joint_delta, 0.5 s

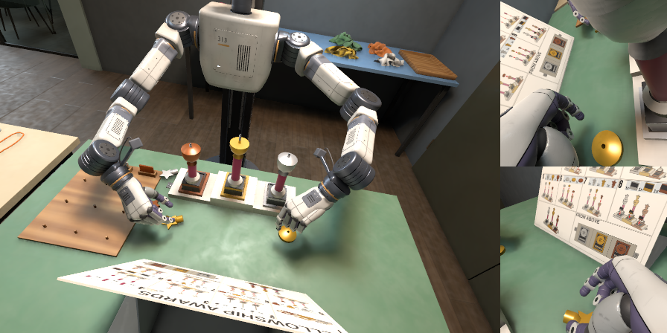R joints 59 17 -43 49 89 -63 -4, 700 -54 837, -30 60 -74, 89 45 0, 22, tips 15 21 125, 15 72 125, 6 44 74, -10 40 66, -21 39 60. L joints 74 46 -73 64 105 -64 -50, 665 287 848, 0 0 -100, -51 86 0, 47, tips 15 -4 125, 15 -89 126, 6 -44 74, -10 -40 66, -21 -39 59. Torso joints 613. Base. Camera 1067 156 1417, -72 -2 -69, -14 98 12

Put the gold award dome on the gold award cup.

R500500500499500500500501t500500500i500500500m499500499r500500499l500500500 L483496503491500509483501t500500500i500500500m500500500r500500500l499500499 B500500500
